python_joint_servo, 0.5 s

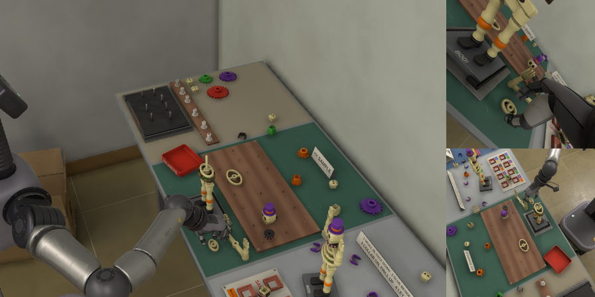R joints 143 81 34 120 -116 -60 56, 476 -296 24, 0 0 -100, 98 -19 0, 36, tips 13 14 104, 20 61 105, 5 65 105, -9 36 48. Torso joints 616. Base. Camera -83 -1155 1245, 43 62 -66, 83 -56 1
arm.servo_j([2.496, 1.417, 0.588, 2.101, -2.023, -1.040, 0.978])
arm.gripper.move(0.036)
arm.move_thumb(0.013, 0.014, 0.104)
arm.move_index(0.020, 0.061, 0.105)
arm.move_middle(0.005, 0.065, 0.105)
arm.move_ring(-0.009, 0.036, 0.048)
torso.move(0.616)
base.move(0.000, 0.000, 0.000)

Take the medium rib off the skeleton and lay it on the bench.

arm.servo_j([2.688, 1.271, 0.741, 1.990, -1.687, -1.252, 0.849])
arm.gripper.move(0.044)
arm.move_thumb(0.013, 0.011, 0.104)
arm.move_index(0.020, 0.067, 0.105)
arm.move_middle(0.005, 0.068, 0.105)
arm.move_ring(-0.009, 0.034, 0.055)
